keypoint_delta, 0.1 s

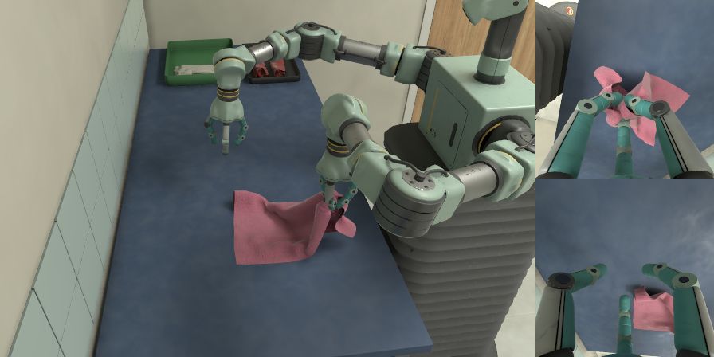R -121 745 1144, -9 100 -2, 88 7 -46, 58, tips 0 -37 147, 32 18 147, -32 18 146. L 155 720 852, -1 100 0, -46 -1 -89, 4, tips 0 7 147, 10 -5 147, -10 -7 147. Base. Camera 874, 0 61 80, 100 0 0

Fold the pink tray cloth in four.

R501501498496499502504500497t500500500i501501500m500500500 L505505499496500486509500511t500479487i475514482m526516481 B500500500
